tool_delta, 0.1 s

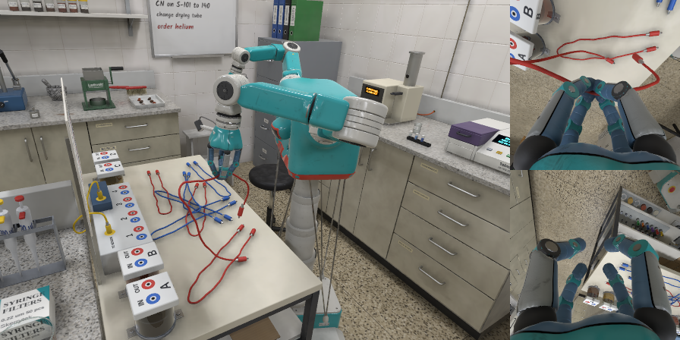R -122 404 1641, -29 96 -3, 9 0 -100, 34, tips 0 -24 124, 24 0 123, 0 24 123, -24 0 123. L -69 377 736, -11 99 -7, -22 4 97, 0, tips 0 3 122, 5 0 124, 0 -5 122, -5 0 123. Base. Camera 649, 2 44 90, 100 -4 0

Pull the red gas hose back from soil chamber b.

R500500500500500500501i500500500m500500500r500500500 L481507508500501520500t500465463i458500443m500542445r543500444 B500500500
